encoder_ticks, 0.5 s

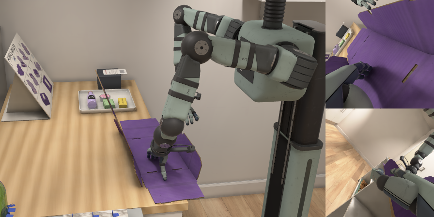R joints 110 59 -4 122 -27 -24 -135, 266 -191 813, 4 39 -92, 11 91 39, 45, tips 50 67 70, 22 120 81, 4 128 86, -15 123 81. L joints 108 -6 -13 96 -52 -5 -79, 432 93 799, 0 0 -100, -2 100 0, 81, tips 13 31 89, 18 -110 89, 4 -110 91, -11 -111 88. Torso joints 742. Base. Camera 701 1270 1530, -21 -90 -39, -98 21 3
3297,2714,2003,3438,1740,1777,514,45,50,67,70,22,120,81,4,128,86,-15,123,81,3272,1976,1901,3146,1460,1990,1154,81,13,31,89,18,-110,89,4,-110,91,-11,-111,88,742,0,0,2048

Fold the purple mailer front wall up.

3223,2637,2139,3462,1752,1892,578,45,51,67,71,22,120,81,4,129,85,-15,124,80,3269,1954,1900,3141,1491,1987,1173,81,13,31,89,18,-110,89,3,-98,98,-11,-111,88,742,0,0,2048
